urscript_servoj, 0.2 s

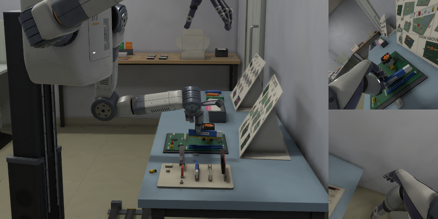R joints 112 18 -78 112 -101 102 -89, 451 17 1336, 0 0 -100, 100 0 0, 96, tips 15 -12 123, 21 106 124, 4 106 125, -13 107 122, -28 104 102. L joints -13 12 12 111 -38 -97 83, 322 496 892, -3 26 -97, 14 -96 -26, 2, tips 15 -39 124, 23 -56 125, 6 -56 125, -10 -43 56, -22 -41 51. Torso joints 845. Base. Camera 749 -1410 1431, -28 93 -23, 96 29 0
servoj([1.9598, 0.3168, -1.3632, 1.9528, -1.7546, 1.7756, -1.5500]) # right
rq_move(0) # right
set_thumb([0.015, -0.012, 0.123]) # right
set_index([0.021, 0.106, 0.124]) # right
set_middle([0.004, 0.106, 0.125]) # right
set_ring([-0.013, 0.107, 0.122]) # right
set_little([-0.028, 0.104, 0.102]) # right
servoj([-0.2338, 0.2119, 0.2139, 1.9350, -0.6609, -1.6892, 1.4563]) # left
rq_move(250) # left
set_thumb([0.015, -0.039, 0.124]) # left
set_index([0.023, -0.056, 0.125]) # left
set_middle([0.006, -0.056, 0.125]) # left
set_ring([-0.010, -0.043, 0.056]) # left
set_little([-0.022, -0.041, 0.051]) # left
set_torso([0.845])
set_base([0.000, 0.000, 0.0000])

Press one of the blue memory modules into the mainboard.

servoj([1.9601, 0.3176, -1.3623, 1.9545, -1.7535, 1.7761, -1.5489]) # right
servoj([-0.1989, 0.2011, 0.2399, 1.8524, -0.6723, -1.6820, 1.5020]) # left
rq_move(255) # left
set_thumb([0.016, -0.054, 0.119]) # left
set_index([0.022, -0.049, 0.123]) # left
set_middle([0.005, -0.050, 0.122]) # left
set_little([-0.021, -0.041, 0.051]) # left
